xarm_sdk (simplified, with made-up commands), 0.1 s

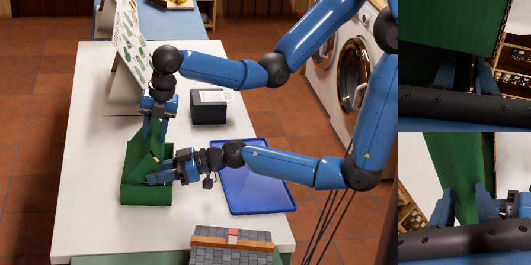R 620 49 159, 15 1 -99, -99 -7 -15, 34. L 613 135 90, 95 11 -29, -12 99 -3, 30. Base. Camera 432 1449 1017, 4 -86 -51, -100 -7 3
right.set_servo_cartesian([619.7, 48.7, 159.1, -171.1, -0.2, -85.9])
right.set_gripper_position(312)
left.set_servo_cartesian([613.0, 134.9, 89.8, -173.7, 72.8, -166.9])
left.set_gripper_position(275)
base.move(0.0, 0.0, 0.0)

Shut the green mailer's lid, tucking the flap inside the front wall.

right.set_servo_cartesian([620.9, 48.4, 157.4, -170.9, -0.2, -86.0])
right.set_gripper_position(308)
left.set_servo_cartesian([607.5, 133.5, 91.4, -173.8, 72.7, -167.1])
base.move(0.0, 0.1, 0.0)
